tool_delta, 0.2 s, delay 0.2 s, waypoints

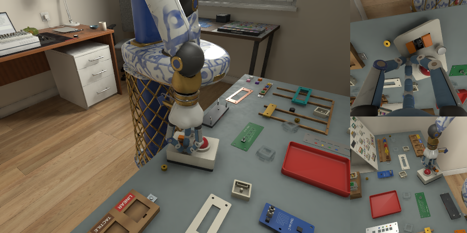R 22 411 462, 0 100 1, 96 0 30, 12, tips 0 -14 146, 13 6 147, -12 6 146. Base. Camera 480, -1 56 83, 100 2 0

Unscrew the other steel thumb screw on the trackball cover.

R500501501500500498488t500512494i484492490m515494491 B501501500
